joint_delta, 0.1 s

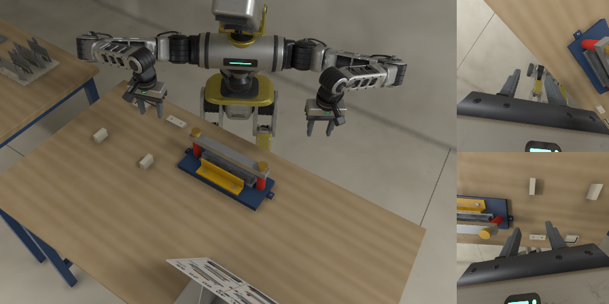R joints 121 72 -92 126 -66 106 69, 309 -281 201, 0 0 -100, -22 -98 0, 50. L joints 110 64 -84 117 109 -107 -119, 357 261 200, 1 0 -100, 7 -100 0, 50. Torso joints 361. Base. Camera 1222 12 1119, -64 -3 -77, -6 100 1

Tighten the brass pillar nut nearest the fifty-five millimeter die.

R500499500500499500501500 L499509501503499496495500 B500500500
